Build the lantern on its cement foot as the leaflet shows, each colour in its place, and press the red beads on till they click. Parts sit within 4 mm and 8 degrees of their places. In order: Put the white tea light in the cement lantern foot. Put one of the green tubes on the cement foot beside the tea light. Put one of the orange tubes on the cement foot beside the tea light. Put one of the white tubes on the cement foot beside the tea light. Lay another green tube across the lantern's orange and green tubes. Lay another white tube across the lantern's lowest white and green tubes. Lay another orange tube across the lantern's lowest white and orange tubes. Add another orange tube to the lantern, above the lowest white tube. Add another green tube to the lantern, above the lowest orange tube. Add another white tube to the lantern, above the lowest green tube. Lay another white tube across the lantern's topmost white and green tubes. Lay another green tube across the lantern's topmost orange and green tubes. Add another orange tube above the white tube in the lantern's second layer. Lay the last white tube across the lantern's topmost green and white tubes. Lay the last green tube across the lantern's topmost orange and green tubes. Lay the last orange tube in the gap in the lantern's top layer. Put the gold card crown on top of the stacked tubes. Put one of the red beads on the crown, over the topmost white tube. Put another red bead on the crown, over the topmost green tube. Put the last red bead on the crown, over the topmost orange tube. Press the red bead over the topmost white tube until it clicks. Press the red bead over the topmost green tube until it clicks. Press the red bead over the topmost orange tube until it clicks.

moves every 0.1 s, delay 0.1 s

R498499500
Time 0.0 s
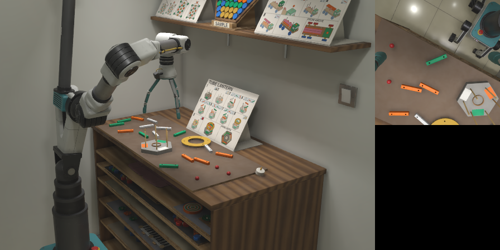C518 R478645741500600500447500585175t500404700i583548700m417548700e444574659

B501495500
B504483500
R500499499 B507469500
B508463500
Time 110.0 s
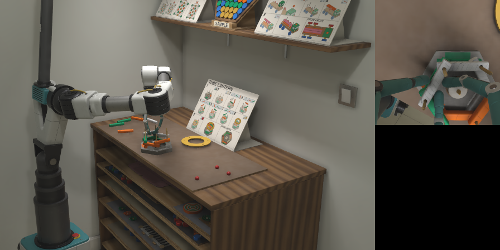C518 R454692807500600500559500419021t500478700i512509699m489509698e467628720

R494457507t500498500e500484508
R489453515i503501500m496501500
R478465530500501500500
R470483543499503500500i501500500m499500500
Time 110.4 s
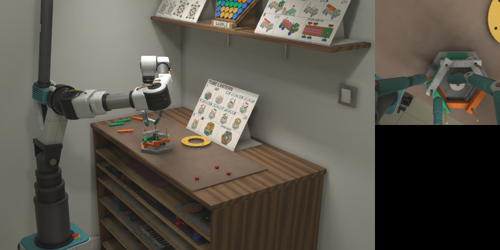C518 R452679810500600500558500419037t500474700i521513700m479513699e468624723

R464498551499503500500i501500500e506486558
R462506554500503500500e504490558
R461510554501503500500e501493557
R462513553501503500500e498497560
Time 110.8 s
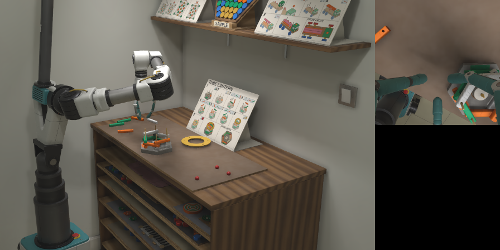C518 R441678827500600499556499417038t500474700i522513700m478513699e469618742

R462514553501503500500e495498560
R462516553501503500500e492500560
R462516553501503500500
R462515553501503500500
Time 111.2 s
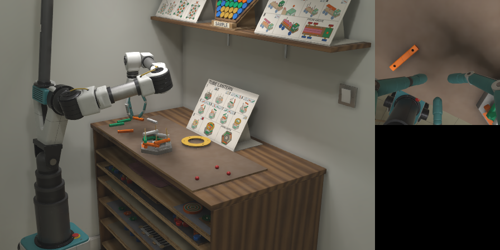C518 R429683845500600499553499415038t500474700i522513700m478513699e468617764

R462515553501503500500
R462515553501503500500
R462515553501503500500
R462515553501503500500
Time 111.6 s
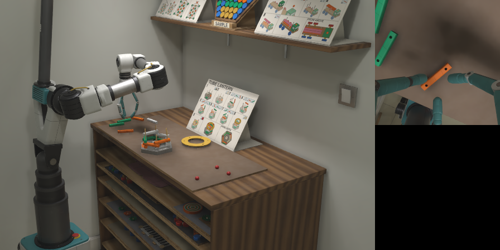C518 R416689863500600499550499413038t500474700i522513700m478513699e462618785

R462516553501503500500
R464518550501503500500
R471523540e474510539
R480526528e482513527
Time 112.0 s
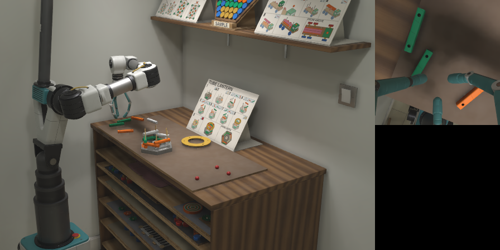C518 R404695880500600499547499411038t500474700i522513700m478513699e452621803

R489520515501501499500
hold
hold
hold
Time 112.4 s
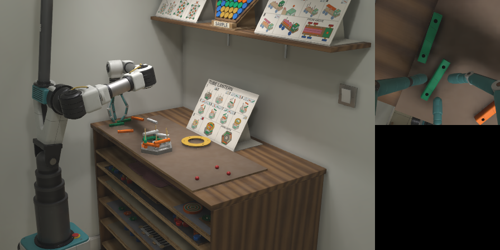C518 R400701886500600500546499411038t500474700i522513700m478513699e447624811

hold
R498506499t500503500i498499500m502499500
R498512499t500506500i496497500m504498500
R498516499t500506500i496497500m504498500
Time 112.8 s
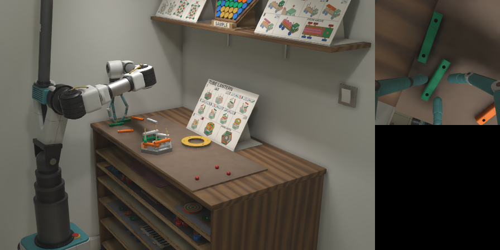C518 R400702886500600500546500411035t500477700i521512699m479512699e447624810

R498515500t500506500i496498500m504498500
R498511500t500506500i496498500m504498500
R498508500t500506500i496498500m504498500
Rt500501500i500499500m504497500
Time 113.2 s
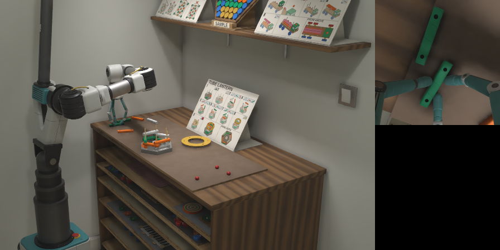C518 R400707886500600500546500411022t500484700i516510700m485510699e447627811

Ri501500500
Rm504496500
Rm504496500
Rm504496500
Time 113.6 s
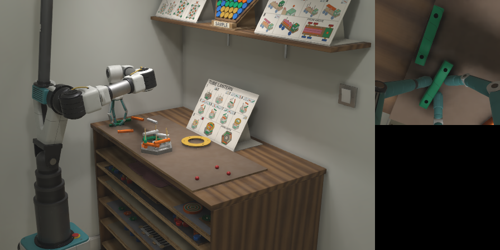C518 R400708886500600500546500411021t500483700i516510700m488509700e447627811

R499497500m501498499
R499485499500501500500t500507498i494496498m505495497
R501472496i493496498m506495497
R508465482500505500500i495496498
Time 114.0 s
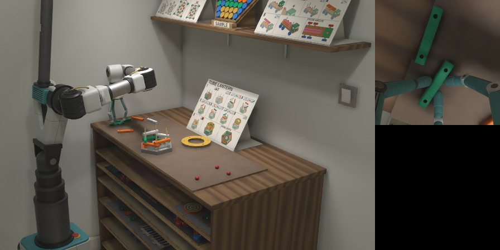C518 R400706885500600500545500411017t500484700i513509699m490508699e447627811

R517466467500509500500i499497500
R525472453500512500500i501497500m501495499
R528476446500514500500m501494499
R529479443499514500500
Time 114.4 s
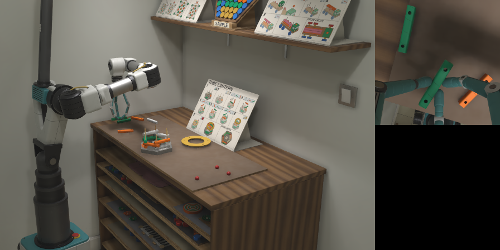C518 R406695874500600501536500407015t500484700i512508699m492508699e453621802

R529481443499514500500e526489442
R529481443499514500500e523489439
R529481443499515500500t500507498i500496499m500494499
R529481443499515500500
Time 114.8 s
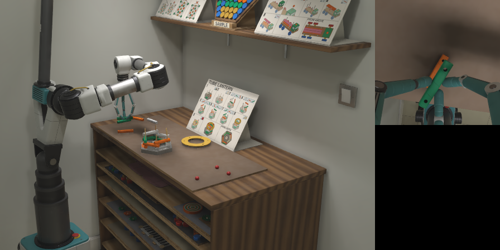C518 R417689855500600501520501402015t500484700i512508699m492507699e463617782

R529481443499515500500
R530481443499514500500
R530481444499514500500
R529482444499515500500e503501432
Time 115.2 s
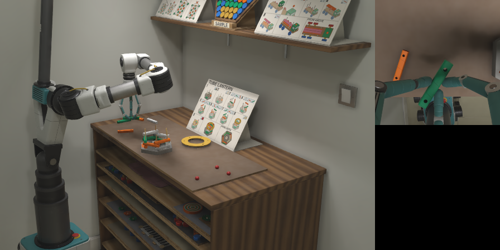C518 R428683836500600501503501400015t500484700i512508698m491507699e468615759

R529483444499515500500e499502430
R529485442499515500500e494505431
R530489442499514500500
R530493441499514500500
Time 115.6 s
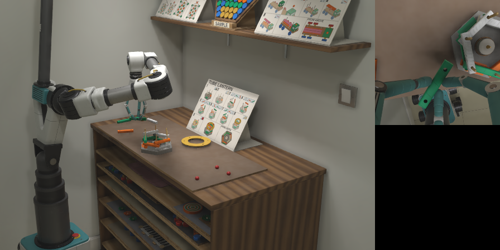C518 R438677816500600501485501401015t500484700i512508698m491507699e468616736

R530497442499514500500
R531498442499515500500
R529500444499514500500
R523507453499512499500
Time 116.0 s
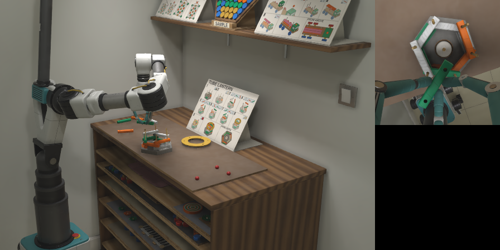C518 R449676796500600501468501405015t500484700i512508698m491507699e464621713

R516514466499508499500
R509514481499505499500i501496500
hold
hold
